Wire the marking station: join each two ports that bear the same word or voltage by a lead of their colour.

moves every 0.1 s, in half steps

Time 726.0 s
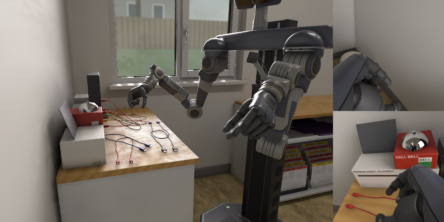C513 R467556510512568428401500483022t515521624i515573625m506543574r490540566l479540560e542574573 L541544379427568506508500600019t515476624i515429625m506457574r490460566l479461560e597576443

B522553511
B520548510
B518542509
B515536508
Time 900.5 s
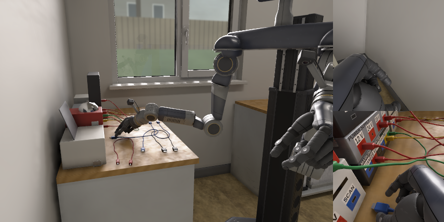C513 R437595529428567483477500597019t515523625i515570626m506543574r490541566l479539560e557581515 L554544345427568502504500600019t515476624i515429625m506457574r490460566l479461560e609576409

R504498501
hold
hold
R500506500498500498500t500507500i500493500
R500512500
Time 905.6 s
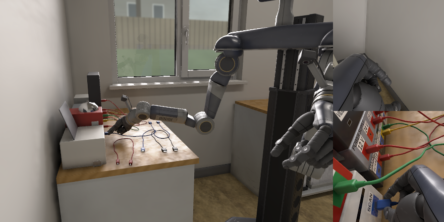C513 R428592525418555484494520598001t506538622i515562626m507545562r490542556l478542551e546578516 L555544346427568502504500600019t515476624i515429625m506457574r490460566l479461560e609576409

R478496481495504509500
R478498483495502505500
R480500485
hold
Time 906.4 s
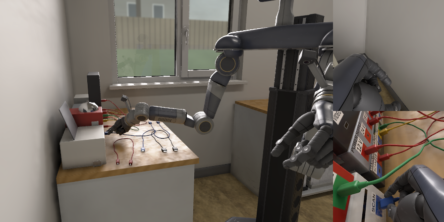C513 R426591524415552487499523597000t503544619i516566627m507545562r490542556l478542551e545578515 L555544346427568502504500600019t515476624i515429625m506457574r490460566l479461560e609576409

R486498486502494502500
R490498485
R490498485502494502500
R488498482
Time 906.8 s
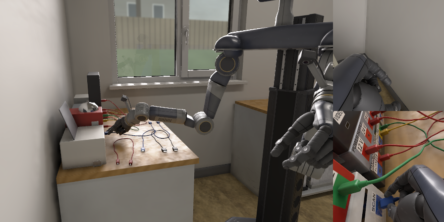C513 R427591524416552486498522598000t504545619i516566627m507545562r490542556l478542551e545578515 L555544346427568502504500600019t515476624i515429625m506457574r490460566l479461560e609576409

R487496480
R485496478498498502500
R481498479
R478500483495496503500
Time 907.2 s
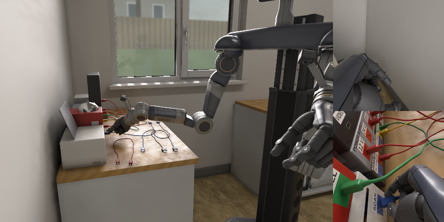C513 R426591524416552487499523597000t503547618i516568627m507545562r490542556l478542551e544578515 L555544346427568502504500600019t515476624i515429625m506457574r490460566l479461560e608576409

R480500483
R480500481498496502500
hold
Rt516521489
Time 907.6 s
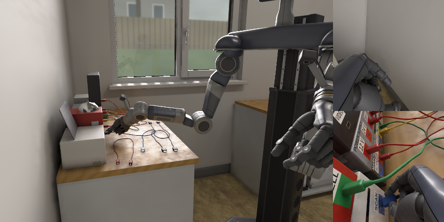C513 R426591524416552487500524597000t503549617i516569627m507545562r490542556l478542551e543577515 L555544346427568502504500600019t515476624i515429625m506457574r490460566l479461560e609576409

hold
hold
R487502488505486505500t515517493i507454479
R493504493513476506500t514514495i506456481
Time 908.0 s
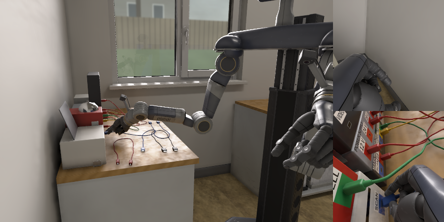C513 R426591524416552486497522597000t503549617i516569627m507545562r490542556l478542551e544578515 L555544346427568502504500600019t515476624i515429625m506457574r490460566l479461560e609576409

R496506497517472506500t514512496i506459483
R498506502517474506500t513512496i505461485
R500506502517476506500t512512496i505463486
R500504502517478506500
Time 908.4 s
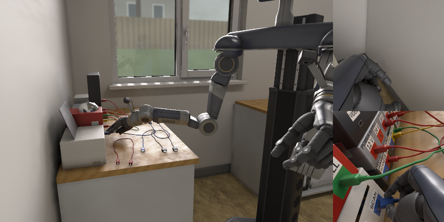C513 R427592525417552478480510598000t506542621i516565627m507545562r490542556l478542551e551580515 L555544345427568502503500600019t515476624i515429625m506457574r490460566l479461560e609576409

R498502500511486506500t511516494i505466487
Ri505468487
hold
hold
Rt510518494
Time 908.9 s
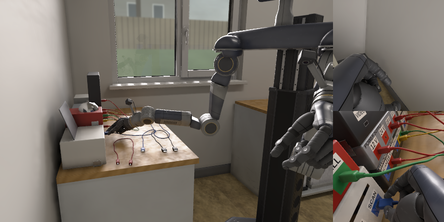C513 R427592525417551476475504597001t507539622i515564627m507545562r490542556l478542551e553580515 L554544345427568502504500600019t515476624i515429625m506457574r490460566l479461560e609576409

R499500494t510523491i506465484
R499500492496500499500i507464483
R499498490494502499500t510524490
R500498486494502499500t510524490
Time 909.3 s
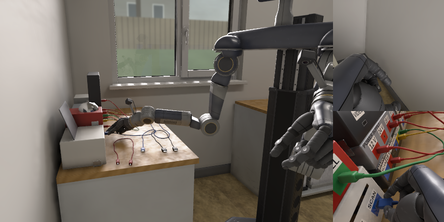C513 R427592525418551476476507597001t508539622i516564627m507545562r490542556l478542551e553580515 L554544346427568502504500600019t515476624i515429625m506457574r490460566l479461560e609576409

R498498486496502499500
R494496485496500499500
R494496487496500499500
R494498487
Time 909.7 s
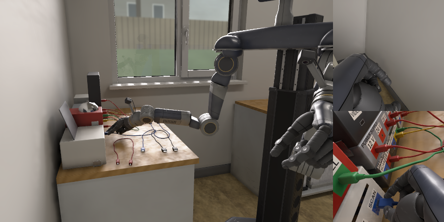C513 R427592525418551476479510597001t508538622i515564627m507545562r490542556l478542551e552580515 L554544346427568502504500600019t515476624i515429625m506457574r490460566l479461560e609576409

hold
hold
R495498491i507464484
R497498495t509516494i505473489m500499503r500499502l500499501
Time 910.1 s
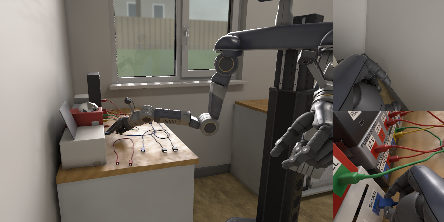C513 R427592525418551476479510597001t508538622i515563627m507545562r490542556l478542551e551580515 L554544346427568502504500600019t515476624i515429625m506457574r490460566l479461560e609576409

R498500500500498500500t508501500i502490496m500497505r500498506l500499503
R500500502500500500500t507490502i500502498m500500507r500497507l501497506
R500498502t507490502i500504499m499500509r500499507l501498507
R502498502t505491501i500505499l501499506
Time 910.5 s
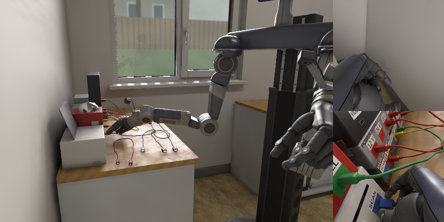C513 R427592525418552476479510597011t515529624i515566625m506544571r490540564l479539558e551580515 L554544345427568502503500600019t515476624i515429625m506457574r490460566l479461560e609576409

Rt502496501i500504500m500499504r500501503l500500505
R504498503t500499500i500501500m500500502l500500502
Rt499501500
Ri500499500l500500499
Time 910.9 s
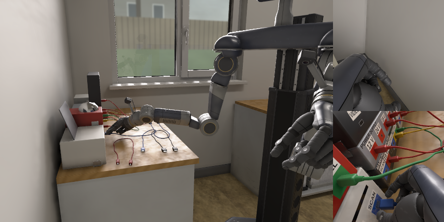C513 R427592525418551476479510597014t515526625i515568625m506544574r490541566l479539561e552580515 L554544345427568502504500600019t515476624i515429625m506457574r490460566l479461560e609576409

hold
hold
R504498503
R505500507502500500500
R511504510506494503500
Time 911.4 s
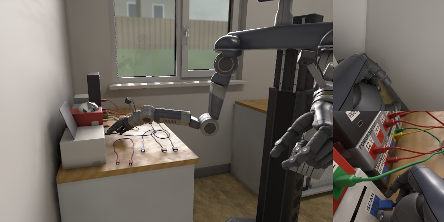C513 R428592526418552476478509597014t515527625i515568625m506544574r490541566l479539560e552580515 L554544345427568502504500600019t515476624i515429625m506457574r490460566l479461560e609576409

R517508510509486505500
R521510509511482508500
R521510509511482508500
hold
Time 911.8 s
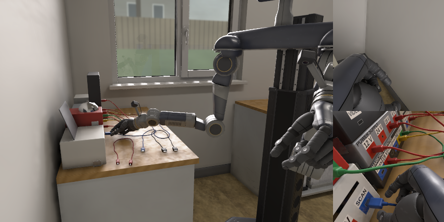C513 R432595528419550470466501594014t515527625i515568625m506544574r490541566l478539560e559582514 L554544346427568502504500600019t515476624i515429625m506457574r490460566l479461560e609576409

hold
hold
R502500500
R504498501502500500500t500505500i500497500
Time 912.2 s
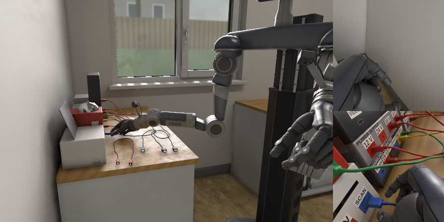C513 R432595528419550470466500594014t515527625i515568625m506544574r490541566l479539560e560582514 L554544345427568502504500600019t515476624i515429625m506457574r490460566l479461560e609576409

Ri500496500
R504496503t500505500i500496500
Rt500505500i500496500
Rt500505500i500496500
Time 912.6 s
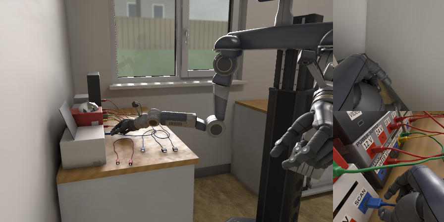C513 R432594528419550471466499594005t515533625i516563625m506544574r490541566l478539560e560582514 L554544345427568502504500600019t515476624i515429625m506457574r490460566l479461560e609576409

Rt500505500i500496500
Rt500505500i500495500
Rt500505500i501495500
Rt500505500i501495500
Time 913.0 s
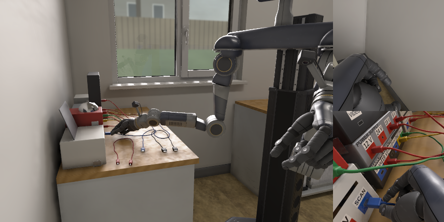C513 R432594528419550471466499594000t515539625i516558626m506544574r490541566l478539560e560582514 L554544345427568502504500600019t515476624i515429625m506457574r490460566l479461560e609576409

Rt500505500i501495500
R500496498t501506498i501494498
R499494494498506500500t502518493i503482493m500500497r500500498l501501498
R497494490496512499500t504528487i505473487r500500497
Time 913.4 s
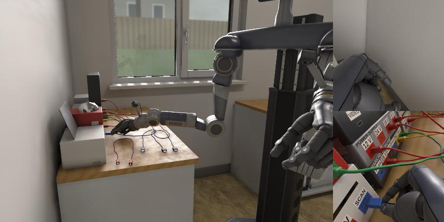C513 R432594528418550473469501595000t514541624i517556626m506544573r490541565l479539559e560582514 L554544346427568502504500600019t515476624i515429625m506457574r490460566l479461560e609576409

R497492492496510499500t504529487i505472487m500500497l501500497
R497492492m500500497r500500497l500500497
R497494492498502500500m500500497r500500497
Rm500500497r500500497l500500498
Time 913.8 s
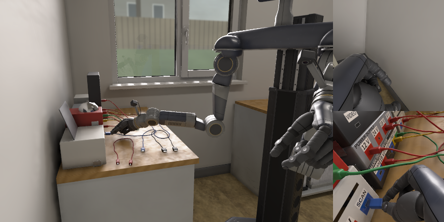C513 R432593527417551476473503596000t513544624i516557626m506544569r490540561l479540556e559581514 L554544346427568502504500600019t515476624i515429625m506457574r490460566l479461560e609576409

Ri506471486m500500497r500500497l501501498
hold
Rm500500497r500501497l500501498
R497494494502500502500
R497494492502502502500m500500497l500500498
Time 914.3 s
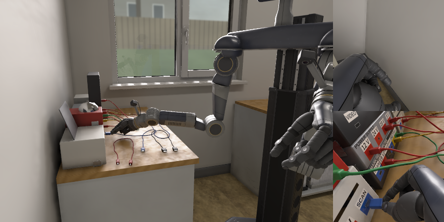C513 R432593527417551477474502597000t513544624i516556626m506544565r491541558l479541553e559581514 L554544346427568502504500600019t515476624i515429625m506457574r490460566l479461560e609576409

R497494490504502503500
R497494490504504503500m500501498r499501499l500501499
R497494490502504502500
R497494490502502502500
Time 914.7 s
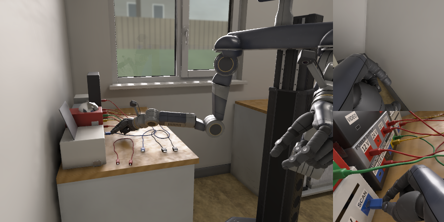C513 R432593527416551481478500598000t512544624i516556626m506545563r490542557l478541551e558581513 L554544346427568502504500600019t515476624i515429625m506457574r490460566l479461560e609576409

hold
hold
R497496492500498502500
hold
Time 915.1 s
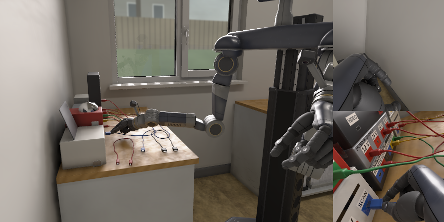C513 R432592527415550482479499598000t513544624i516557626m506545563r490542556l478542551e558581513 L554544346427568502504500600019t515476624i515429625m506457574r490460566l479461560e609576409

hold
R497498494492498499500
R497498494486498496500e490498511
R495496491482498496500
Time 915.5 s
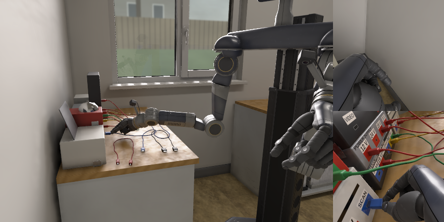C513 R432592526416551480480504598000t513544624i516557626m506545563r490542556l478542551e557581514 L554544346427568502504500600019t515476624i515429625m506457574r490460566l479461560e609576409

R495494491482498496500
R495494489484498498500
R496494487488500498500
R496496487492498499500
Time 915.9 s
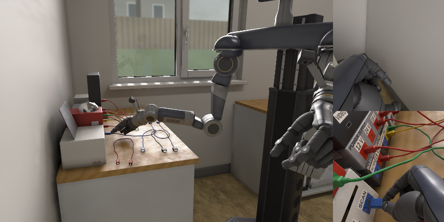C513 R432592526418551476481516597000t513545624i516557626m506545563r490542556l478542551e556581515 L554544346427568502504500600019t515476624i515429625m506457574r490460566l479461560e609576409

R495496489
hold
hold
hold
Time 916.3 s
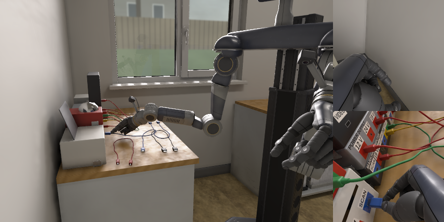C513 R433592526418552475481517597000t514545624i516557626m506545563r490542556l478542551e556581515 L554544346427568502504500600019t515476624i515429625m506457574r490460566l479461560e609576409

hold
Rr500501499l500500499
R495498493500498502500
R498500498
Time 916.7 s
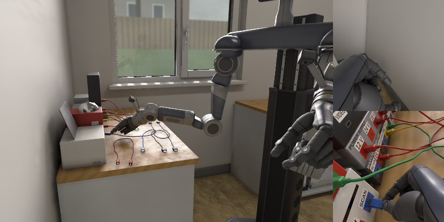C513 R433592525418551475481517597000t514547623i516555626m506545563r490543556l478542551e556581515 L555544346427568502504500600019t515476624i515429625m506457574r490460566l479461560e609576409

R502500500502500500500
R504498503
R506496503
R506494503
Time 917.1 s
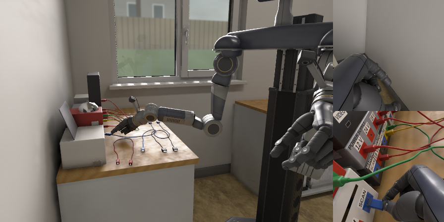C513 R433592526418552475481516597000t512547623i516554626m506545563r490543556l478542551e556581515 L554544345427568502503500600019t515476624i515429625m506457574r490460566l479461560e609576409

R506494501t505520490i505476488
Rt505521490i505475488
Rt505522489i505474487
Rt506523489
hold
Rt506522490
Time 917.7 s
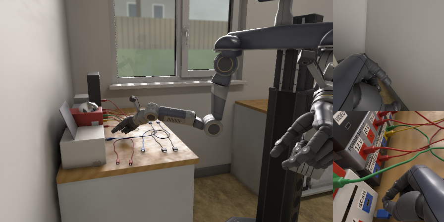C513 R434591526418552475481516597000t512547623i517554626m506545563r490543556l478542551e557581515 L554544345427568502504500600019t515476624i515429625m506457574r490460566l479461560e609576409

R500500500505496497500t505511494i503484492m500500502r500499502l500499501
R500504498509492493500t503490500i500503499m500499503r500498507l501499503
R499504496511492491500t502476501i499517501m500497509r500498506l501498507
R499504496511492491500t500476501i496518501m500498508l501499505
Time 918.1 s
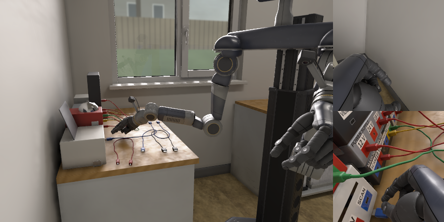C513 R433592525421556475478512597000t515539623i518558625m506544567r490541561l478540554e556581515 L554544345427568502504500600019t515476624i515429625m506457574r490460566l479461560e609576409

R499504496511492491500t500483501m500500507r500500502
R499504496511492493500r500500502l500500502
R499504496511492493500r500500502
R499504496511492491500i499499499m500500501r500500502l500500502
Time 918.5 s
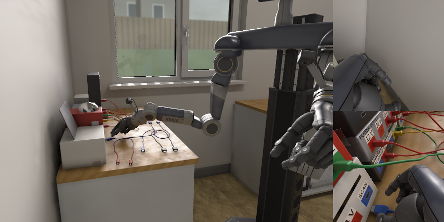C513 R433594524426563475472505596021t515522624i516572626m506543574r490541564l478539558e554581516 L554544345427568502504500600019t515476624i515429625m506457574r490460566l479461560e609576409

R499504496509492491500t500501500r500500502
R499504496509494493500t500501501
R500502498506496497500l501500501
hold
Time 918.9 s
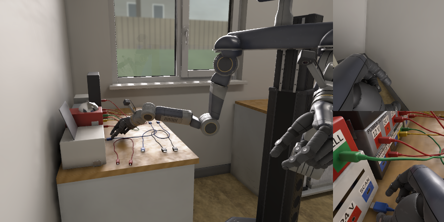C513 R432595524431568476468500595019t515523624i515571625m506543574r490541565l478539559e553580516 L554544345427568502504500600019t515476624i515429625m506457574r490460566l479461560e609576409

hold
hold
R500504500t500506499i500492500
R498510498i500490500
R498512498t500506500i500495500
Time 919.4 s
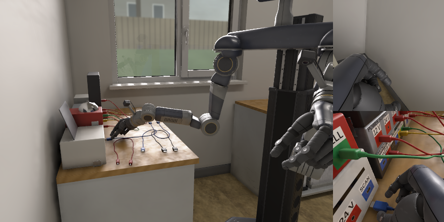C513 R432597523431568476468500595012t515527624i515565625m506543574r490541566l479539560e553580516 L554544345427568502504500600019t515476624i515429625m506457574r490460566l479461560e609576409

R500512500i500496500
R502510500t500503500
R502508500t501500500i500499500
Rt501512496i502488496m500500499r500500499l500500499
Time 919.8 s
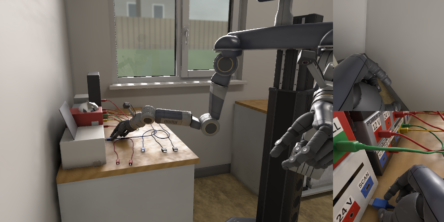C513 R432599523431568476468500595008t515530624i515562626m506543574r490541566l479539560e553580516 L554544345427568502504500600019t515476624i515429625m506457574r490460566l479461560e609576409

Rt502524491i504476490m500500497r500500497l500500497
Rt504534485i507468484
Rt504536483i507465481m500500497r500500497
Rm500500497r500500497l501501498
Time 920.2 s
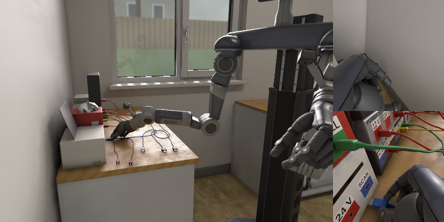C513 R432599523431568476468500595004t515533624i516559625m506543571r490541563l479540557e553580516 L554544345427568502504500600019t515476624i515429625m506457574r490460566l479461560e609576409

Rt504533485i506468483m500500497l501501498
Rt504527489i505474488m500500497r500500497l501501498
R502494500t503520493i503480492m500500497l500500498
R504488501t502515495i502485494m500500497r500501497l500500498
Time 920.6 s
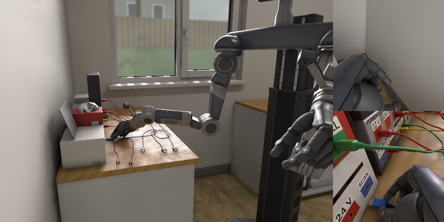C513 R432599523431568476468500595004t515533624i516559625m507544568r490541560l479541554e553580516 L554544345427568502504500600019t515476624i515429625m506457574r490460566l479461560e609576409

R504480503500502500500t502511497i502489496m500500497l500500498
R503476506500506500500t501508498i501492498m500500497r500501498l500500498
R501474510502510500500t501507498i501493498r500501498l500501498
R498478512504514501500t502512497i502489497m500501498
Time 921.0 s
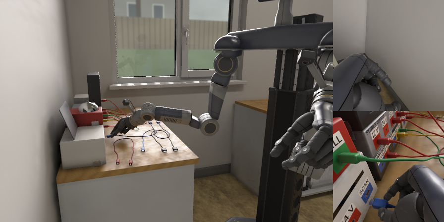C513 R432595525430568480472500596005t515532624i516560625m507544564r490542557l479541552e552580516 L554544345427568502504500600019t515476624i515429625m506457574r490460566l479461560e609576409

R497484510502514500500i502488496r499501499l500501499
R497490508502510500500t502513496i502487495m500501499
Rt502512497i502488496
Rt501512496
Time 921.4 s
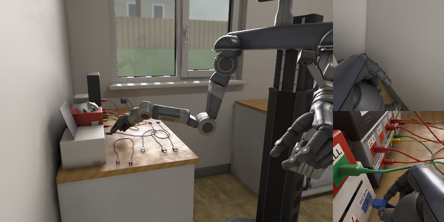C513 R431592526429569486479498598006t516532624i516560625m507545563r490542556l478542551e549579516 L554544345427568502504500600019t515476624i515429625m506457574r490460566l479461560e609576409

Rt501513496i502487496r500501500
hold
Rt501516495i502484494
R504498499501498504500t502524491i504476490m500500501l500500501
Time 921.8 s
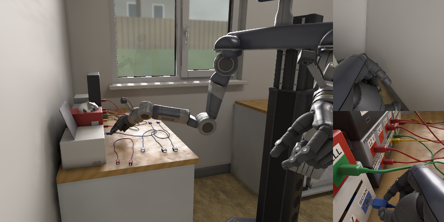C513 R431592526429569486479498598005t515532624i516560625m507545563r490543556l478542551e549579516 L554544345427568502504500600019t515476624i515429625m506457574r490460566l479461560e609576409

R506496499501496506500t503527489i505473488
R502496498501498504500
R498498500t504527489i503473487m500500499l501500500
R494500499
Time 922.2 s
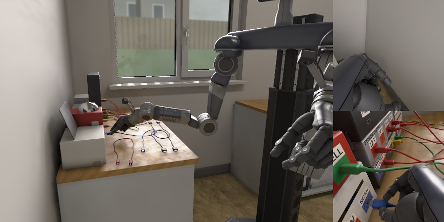C513 R431592526427567486478496597004t514533624i516559625m507545563r490543556l478542552e550580516 L554544345427568502504500600019t515476624i515429625m506457574r490460566l479461560e609576409

R492502499
R492500497498502502500
R494498497494504499500
R495496495488504498500
